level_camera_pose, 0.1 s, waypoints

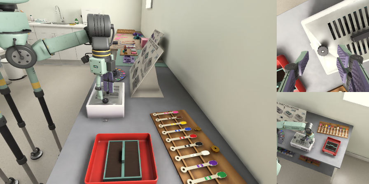R -126 288 493, 0 100 -1, 33 1 95, 54. Base. Camera 415, 3 50 87, 100 -5 0
R469572373500600499533501595054 B500500500

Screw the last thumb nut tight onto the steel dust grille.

R469553373500600499532501595100
